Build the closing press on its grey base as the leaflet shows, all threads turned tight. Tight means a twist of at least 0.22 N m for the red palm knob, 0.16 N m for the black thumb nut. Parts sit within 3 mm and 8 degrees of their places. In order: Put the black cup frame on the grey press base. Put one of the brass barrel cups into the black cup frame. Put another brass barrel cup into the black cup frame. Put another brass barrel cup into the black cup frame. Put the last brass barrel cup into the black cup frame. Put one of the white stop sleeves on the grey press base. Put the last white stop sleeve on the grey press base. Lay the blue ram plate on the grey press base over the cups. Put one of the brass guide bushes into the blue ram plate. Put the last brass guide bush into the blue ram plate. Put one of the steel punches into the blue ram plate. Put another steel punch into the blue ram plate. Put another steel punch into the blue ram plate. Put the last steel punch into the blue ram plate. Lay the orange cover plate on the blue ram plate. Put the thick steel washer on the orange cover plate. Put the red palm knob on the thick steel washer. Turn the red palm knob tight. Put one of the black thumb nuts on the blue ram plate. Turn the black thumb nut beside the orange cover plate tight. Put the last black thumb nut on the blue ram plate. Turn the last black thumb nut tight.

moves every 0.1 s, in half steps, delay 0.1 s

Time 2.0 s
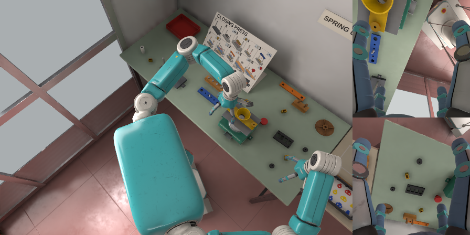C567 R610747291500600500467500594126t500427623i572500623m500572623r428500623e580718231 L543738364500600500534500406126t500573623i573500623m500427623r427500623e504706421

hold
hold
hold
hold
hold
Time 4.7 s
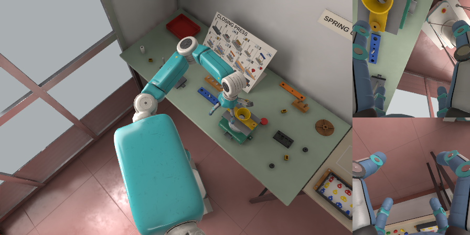C567 R584768194501600500542500591090t500448623i551500623m500551623r449500623e523691161 L543737364500600500534500406126t500573623i573500623m500427623r427500623e504707421

R463516400500522502500
R462520402498524500500e464478502
R460526402498524500500
R460530404500522500500
R458534405500524500500
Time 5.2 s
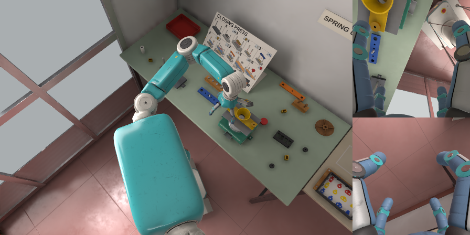C567 R573774164500600500562500578090t500448623i551500623m500552623r448500623e511682163 L543737364500600500534500406126t500573623i573500623m500427623r427500623e504706421

R459534407500524498500
R459534407500522500500
R458534405500522500500
R458534405500524500500
R462530412500522500500
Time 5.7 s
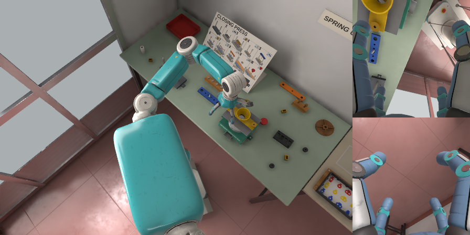C567 R561784139500600500578500563090t500448623i552500623m500552623r448500623e511684161 L543737364500600500534500406126t500573623i573500623m500427623r427500623e504706421

R476518446498514500500
hold
hold
hold
hold
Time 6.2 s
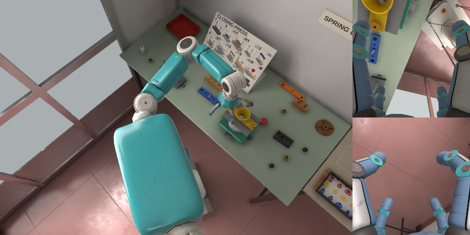C567 R557787129500600500583500556090t500448623i552500623m500552623r448500623e512686160 L543737365500600500534500406126t500573623i573500623m500427623r427500623e504706421

hold
R498496500
hold
hold
hold
B499500502
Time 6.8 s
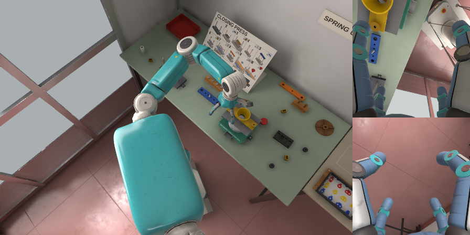C567 R557787129500600499583500556090t500448623i552500623m500552623r448500623e512686160 L543737364500600500534500406126t500573623i573500623m500427623r427500623e504706421

B496500508
B493500517
B489500527
R500496500 L496496501 B485501536
B481501544
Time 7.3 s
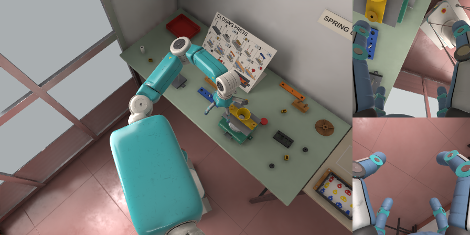C567 R563787133500600499579500561090t500448623i552500623m500552623r448500623e516686161 L534737367500600500540500408126t500573623i573500623m500427623r427500623e492706421

R500498500 L498498500 B478502554
L498498500 B475502564
R502498502 L498498500 B472503574
B469503585
B467503596
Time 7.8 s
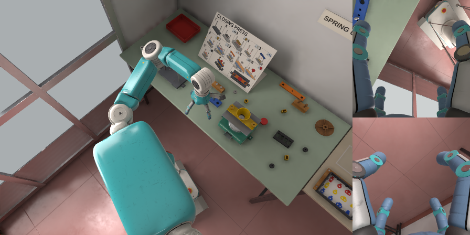C567 R575787142500600499570500572090t500448623i552500623m500552623r448500623e523686163 L512737370500600500553500415126t500573623i573500623m500427623r427500623e466706418

R502498502502498500500 L498498502500498500500 B465503605
B464504609
B463505612
R500498500 B462506613
B461507614
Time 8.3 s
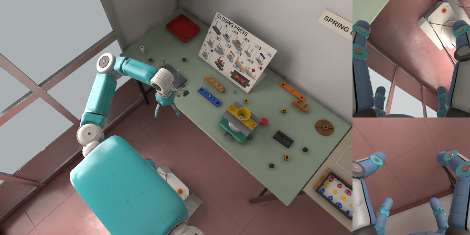C567 R597787169500600500546500589090t500448623i552500623m500552623r448500623e540686173 L473737369500600500575500434126t500573623i573500623m500427623r427500623e417706404

B462509613
B463510610
B465511608
B467512605
B470513599
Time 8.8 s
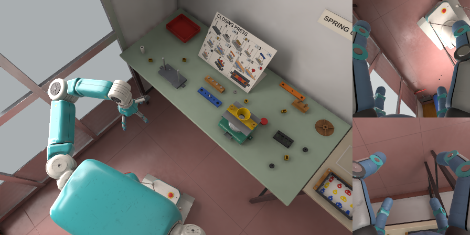C567 R610787201500600500519500598090t500448623i552500623m500552623r448500623e555686189 L434737357500600500591500458126t500573623i573500623m500427623r427500623e370706374

B474514594
B477515589
R500500500 B480516582
B483516574
R500498497 B487517565
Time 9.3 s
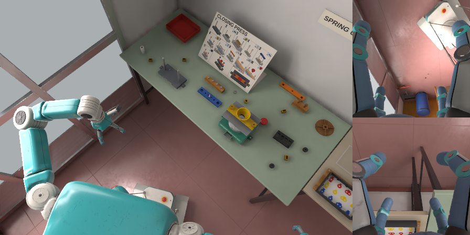C567 R614787227500600500498500600090t500448623i552500623m500552623r448500623e563686204 L409737343500600500598500478126t500573623i573500623m500427623r427500623e341706343

L501498501 B490518557
B494518547
L503498500 B498519533
R500498500 L501498502500502500500 B504520518
R500498497499502498500 B512520505
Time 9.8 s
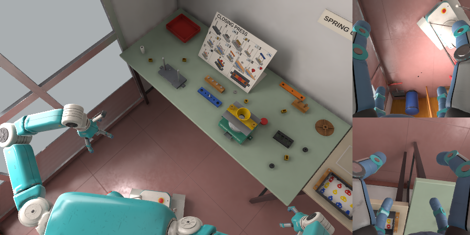C567 R614787246500600500485500599090t500448623i552500623m500552623r448500623e566686217 L396737336500600500600500490126t500573623i573500623m500427623r427500623e329706326

L501500504 B521520491
R500498497 B531519479
B539518478
L501498502 B547517478
B554516478
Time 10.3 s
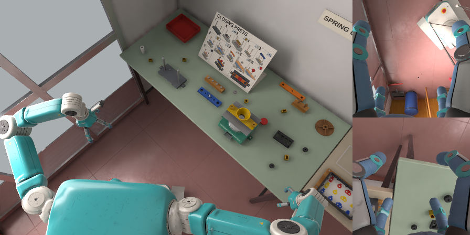C567 R615787267501600500482500598090t500448623i552500623m500552623r448500623e568686236 L394737350500600500600500493126t500573623i573500623m500427623r427500623e326706335

B560515478
B566514478
B569513478
R500498500 B571512478
B571511478
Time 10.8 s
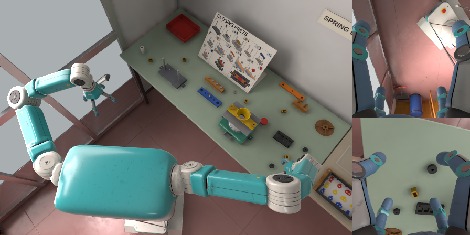C567 R617787301501600500482500598090t500448623i552500623m500552623r448500623e570686268 L396738383500600500600500493126t500573623i573500623m500427623r427500623e328706367

B570510477
B568509477
B565508477
B559507477
R500498497 B552506477
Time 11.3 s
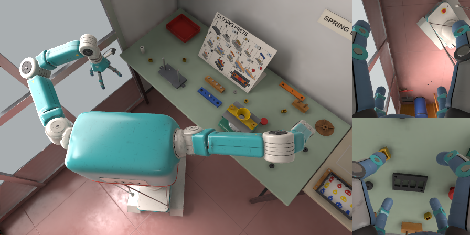C567 R620787336501600500482500598090t500448623i552500623m500552623r448500623e573686304 L399738419500600500600500493126t500573623i573500623m500427623r427500623e331706402

B545505477
B537505477
B527504477
B517504477
hold
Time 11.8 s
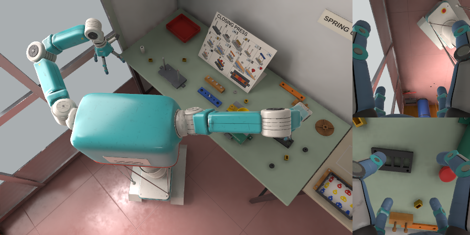C567 R621787353500600499483501599090t500448623i552500623m500552623r448500623e574686324 L401738438500600499600500492126t500573623i573500623m500427623r427500623e333706424

R500496497
hold
hold
R500498500
hold
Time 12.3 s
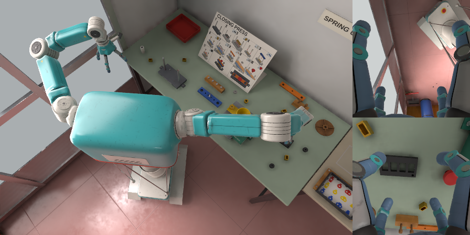C567 R621787349500600500486500599090t500448623i552500623m500552623r448500623e573686321 L404738439500600500599500489126t500573623i573500623m500427623r427500623e336706429

hold
hold
hold
R538506503500504500500 B500500500
R571518505500508500500
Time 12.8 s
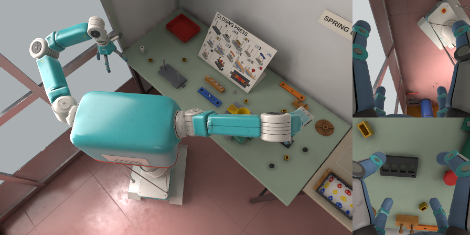C567 R622787348500600500487500599090t500448623i552500623m500552623r448500623e573686321 L404738439500600500599500489126t500573623i573500623m500427623r427500623e336706429

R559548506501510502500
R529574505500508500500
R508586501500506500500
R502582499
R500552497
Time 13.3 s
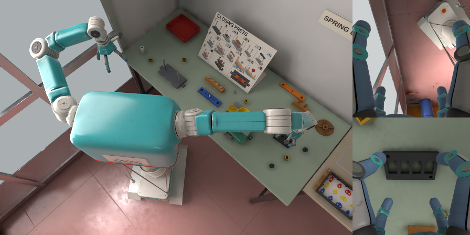C567 R633804349500600500494500600090t500448623i552500623m500552623r448500623e581700331 L404738439500600500599500489126t500573623i573500623m500427623r427500623e336706429

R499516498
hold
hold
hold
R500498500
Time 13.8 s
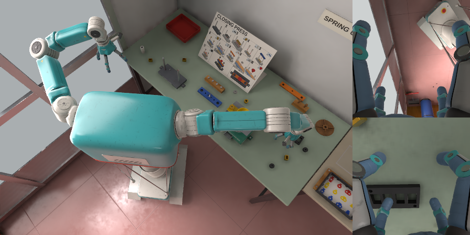C567 R633808349500600500494500600090t500448623i552500623m500552623r448500623e583704334 L404738439500600500599500489126t500573623i573500623m500427623r427500623e336706429

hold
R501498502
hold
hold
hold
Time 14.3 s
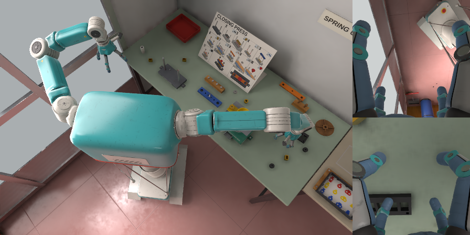C567 R633808350500600500494500600090t500448623i552500623m500552623r448500623e583704334 L404738439500600500599500489126t500573623i573500623m500427623r427500623e336706429

R499458498
R499416498
R499398496
R499408498
R502442499
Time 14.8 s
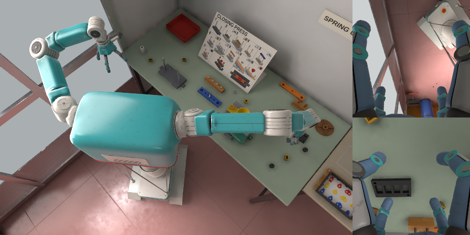C567 R633792349500600500494500600090t500448623i552500623m500552623r448500623e580696329 L404738439500600500599500489126t500573623i573500623m500427623r427500623e336706429

hold
hold
hold
R499498498
hold
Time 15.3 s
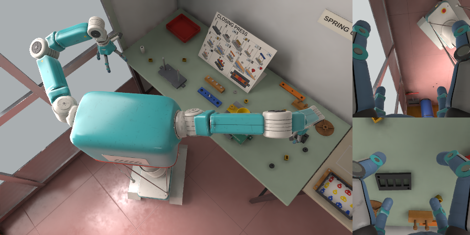C567 R633788349500600500494500600090t500448623i552500623m500552623r448500623e578693326 L404738439500600500599500489126t500573623i573500623m500427623r427500623e336706429

B496500500
B486500500
B472500500
B459499504
B449499505
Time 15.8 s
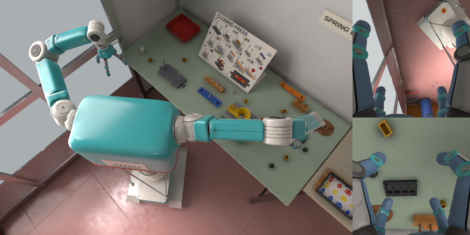C567 R632788340500600500494500600090t500448623i552500623m500552623r448500623e577693319 L404738432500600499599500488126t500573623i573500623m500427623r427500623e336706424

B443499505
B442499504
B446498504
B454498504
B466498502
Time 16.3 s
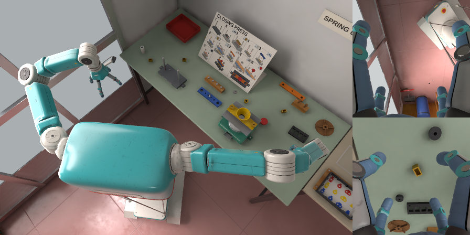C567 R628787311500600500494500600090t500448623i552500623m500552623r448500623e573693291 L399737402500600500599500489126t500573623i573500623m500427623r427500623e332706395

B481498501
B496498496
B509498485
B522498468
R502498496 L503498500 B534497452
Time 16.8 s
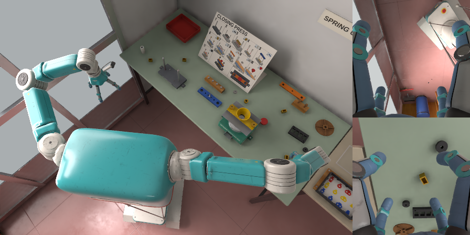C567 R628787302500600500498500600090t500448623i552500623m500552623r448500623e572693281 L403737400500600500599500485126t500573623i573500623m500427623r427500623e334706393

B544495441
R501500501 L504500504 B550495435
B553495435
R498498499 B553493439
B550492447
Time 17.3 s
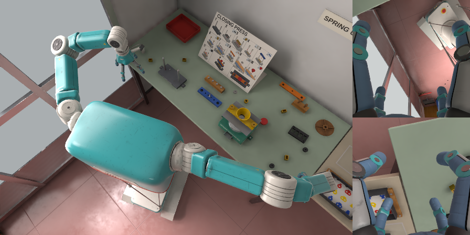C567 R627787275500600500524500597090t500448623i552500623m500552623r448500623e568693270 L436738430500600500592500460126t500573623i573500623m500427623r427500623e368706441

B544491458
R500496500 B535490474
R500496500 B524489490
R499498502 L496496498 B511488506
B501487522
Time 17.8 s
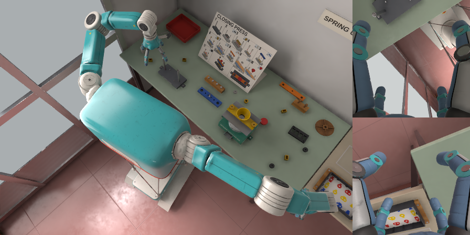C567 R625788263500600500539500592090t500448623i552500623m500552623r448500623e565693266 L460738446500600499584500446126t500573623i573500623m500427623r427500623e393706465

R496496498 B496487530
R501496498 L497498496 B495489534
B496490544
L499498502 B496490557
R499498502 B495491567
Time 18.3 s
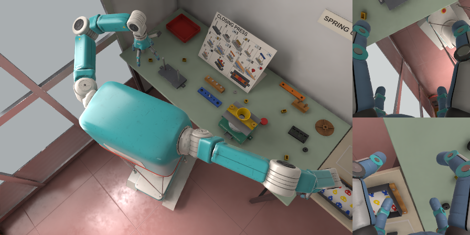C567 R634787288500600500526500597090t500448623i552500623m500552623r448500623e574693281 L446738445500600500591500458126t500573623i573500623m500427623r427500623e380706459

B495493569
R500498500 B496496566
L500498500 B497497564
B498499560
B499501550
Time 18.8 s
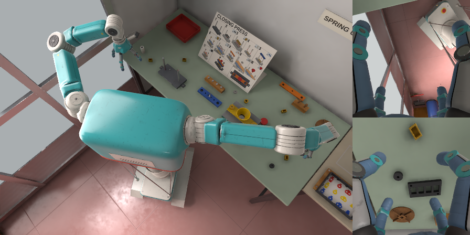C567 R643788335500600500501500600090t500448623i552500623m500552623r448500623e586693312 L421737440500600500598500482126t500573623i573500623m500427623r427500623e354706437

R500498497 B500502536
B500503520
R500498497
R501498494 L503498498
hold
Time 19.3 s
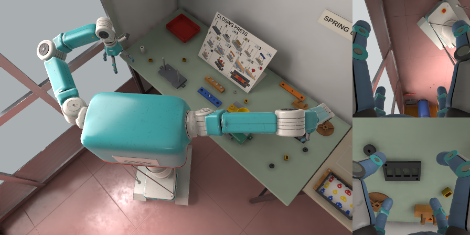C567 R643788352500600500492500600090t500448623i552500623m500552623r448500623e589693327 L413738437500600500600500491126t500573623i573500623m500427623r427500623e345706426

hold
hold
R499454498 B500500500
R500410497
R500392497
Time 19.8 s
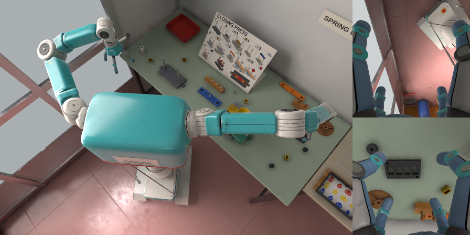C567 R644781351500600500492500600090t500448623i552500623m500552623r448500623e588691326 L414738437500600500600500491126t500573623i573500623m500427623r427500623e345706426

R503398500
R522418508
R541446517
R552492521
R550532519500498500500
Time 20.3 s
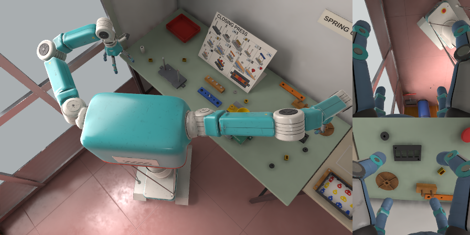C567 R649761354500600500492500600090t500448623i552500623m500552623r448500623e585687323 L413738437500600500600500491126t500573623i573500623m500427623r427500623e345706426

R530568512
R511590504
R502600499
R499602498
R500602500
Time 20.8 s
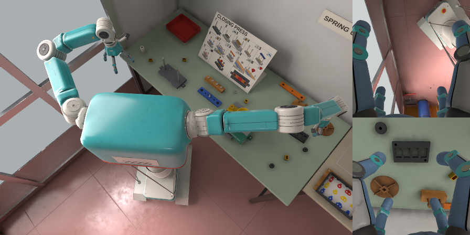C567 R655783356500600500491500600090t500448623i552500623m500552623r448500623e592699333 L413738437500600500600500491126t500573623i573500623m500427623r427500623e345706426

R500600500
R499596498
R499584498
R500550497
hold
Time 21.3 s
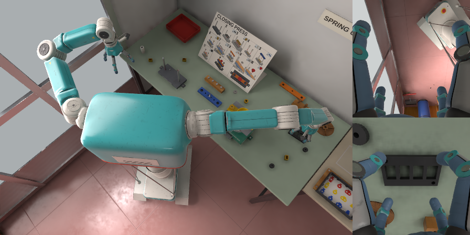C567 R655808356500600500491500600090t500448623i552500623m500552623r448500623e595714341 L413738437500600500600500491126t500573623i573500623m500427623r427500623e345706426

hold
hold
hold
R500498500
hold
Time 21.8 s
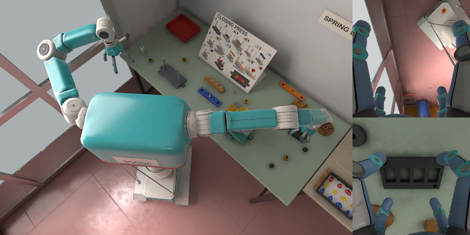C567 R655808356500600500491500600090t500448623i552500623m500552623r448500623e596715341 L413738437500600500600500491126t500573623i573500623m500427623r427500623e345706426

hold
hold
R499508498
R499518498
R500524500
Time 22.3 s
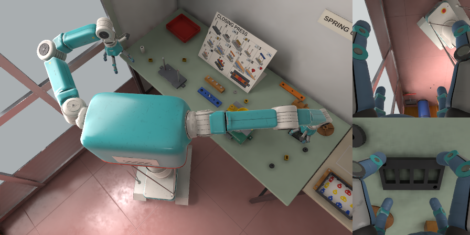C567 R655810356500600500491500600090t500448623i552500623m500552623r448500623e596716341 L413738437500600500600500491126t500573623i573500623m500427623r427500623e345706426

R500522500
R498514501
hold
hold
hold
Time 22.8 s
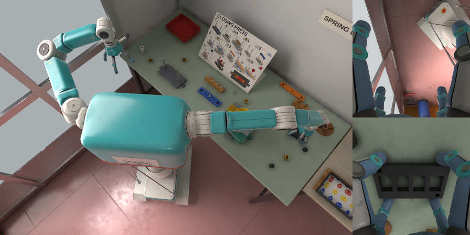C567 R655814356500600500491500600090t500448623i552500623m500552623r448500623e596720343 L413738437500600500600500491126t500573623i573500623m500427623r427500623e345706426

Rt500506500i494500500m500494500r506500500
hold
hold
Rt500498500i499500500m500499500r501500500
Rt500505500i490500500m500490500r510500500
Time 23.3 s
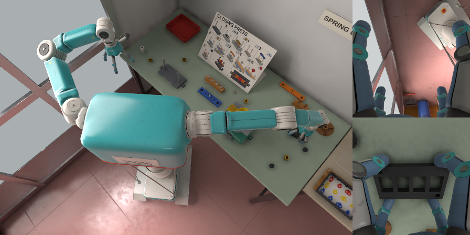C567 R655814356500600500491500600082t500453623i548500623m500548623r452500623e596720343 L413738437500600500600500491126t500573623i573500623m500427623r427500623e345706426

R500498497t500513498i479500497m500479497r521500497
Rt500519497i472500494m500472494r528500494
Ri473500494
R500492500r525500495
R499482498
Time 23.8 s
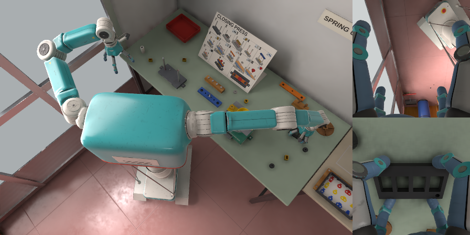C567 R655814356500600500491500600077t500454623i545500623m500545623r456500623e596720342 L413738437500600500600500491126t500573623i573500623m500427623r427500623e345706426

R499466498e499476483
R500450500
R500454497
R500474500
hold
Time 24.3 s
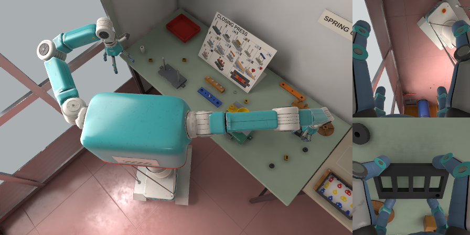C567 R655805356500600500491500600077t500454623i545500623m500545623r456500623e595713339 L413738437500600500600500491126t500573623i573500623m500427623r427500623e345706426

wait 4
R499498498
hold
hold
hold
E493500
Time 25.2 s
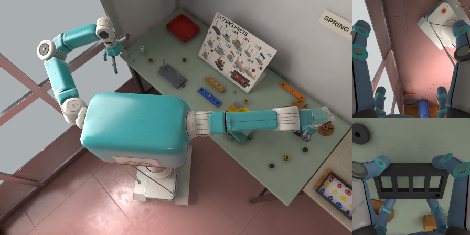C567 R654805356500600500491500600077t500454623i545500623m500545623r456500623e595713339 L413738437500600500600500491126t500573623i573500623m500427623r427500623e345706426

E471500
E438500
E404500
E378500
E364500
